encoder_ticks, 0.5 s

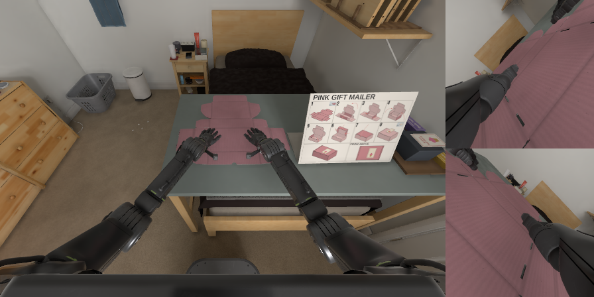R joints 23 15 -26 82 7 -47 20, 619 -143 821, 24 3 -97, 96 14 24, 24, tips 47 87 62, 22 119 84, 3 129 86, -15 122 82, -33 101 75. L joints 28 10 -36 77 7 -46 22, 617 56 820, 23 -7 -97, -93 27 -24, 23, tips 47 -87 63, 22 -117 86, 3 -128 86, -15 -122 82, -34 -103 72. Torso joints 773. Base. Head 0 52. Camera 129 0 1436, 61 0 -79, 0 -100 0
2305,2222,1747,2977,2132,1515,2275,24,47,87,62,22,119,84,3,129,86,-15,122,82,-33,101,75,2362,2166,1640,2924,2126,1525,2297,23,47,-87,63,22,-117,86,3,-128,86,-15,-122,82,-34,-103,72,773,0,0,2048,2049,2639

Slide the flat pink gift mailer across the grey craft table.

2298,2197,1739,2851,2118,1639,2272,25,47,87,62,22,119,83,3,129,86,-14,121,82,-34,103,72,2353,2141,1629,2795,2099,1651,2305,24,47,-87,62,22,-121,81,3,-128,86,-15,-121,82,-34,-103,71,773,0,0,2048,2049,2639
